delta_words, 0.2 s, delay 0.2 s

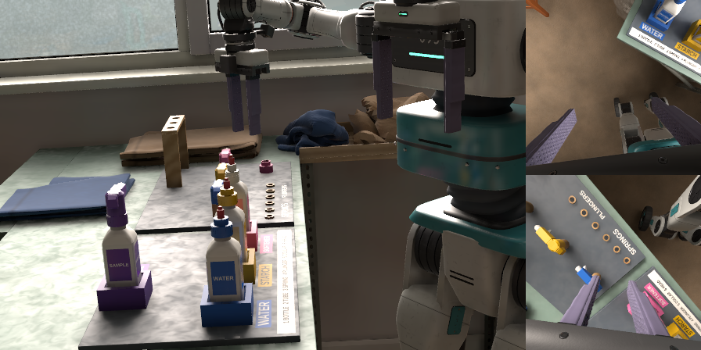R -60 401 1797, 0 100 -1, 62 -1 -78, 48. L 209 277 1241, 0 100 0, -57 0 82, 128. Base. Camera 610, -2 27 96, 100 6 0

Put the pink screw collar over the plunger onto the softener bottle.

R right 9 down 27 away 94 tipaway 1 ccw 18 L right 0 tipaway 0 B500500500
